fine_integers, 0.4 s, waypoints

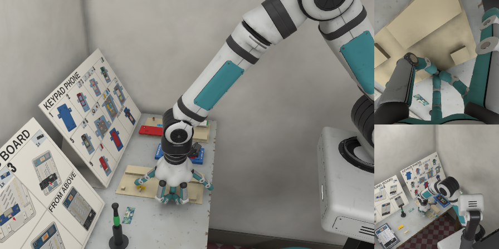R 534 122 771, 5 -6 -100, -26 96 -7, 11, tips 0 -13 133, 107 -35 134, 8 11 133, -8 12 133, -104 -34 137. Camera 332 740 1439, 22 -81 -55, -95 -30 5
53402,12197,77055,-4075,30701,-1037,1135,0,-1348,13252,10744,-3485,13385,787,1079,13271,-808,1167,13284,-10402,-3355,13690

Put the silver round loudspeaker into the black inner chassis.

55091,7038,79630,-4037,30675,-1020,894,0,-1195,13188,10527,-3406,13593,685,950,13280,-774,995,13211,-10925,-3561,13221
